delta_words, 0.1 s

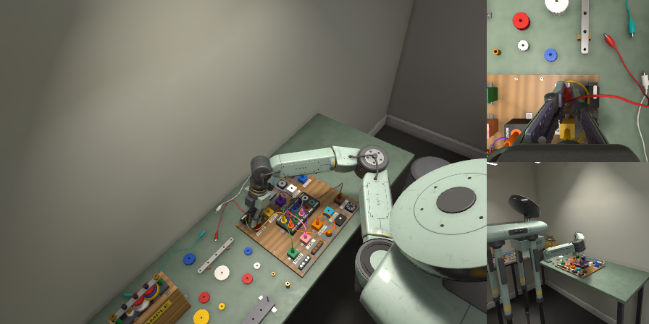R -105 1054 662, -21 95 -21, -72 -1 69, 11. Base. Camera 1129, -10 73 67, 99 14 0

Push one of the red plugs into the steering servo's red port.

R down 8 tipaway 0 close 5 B500500500
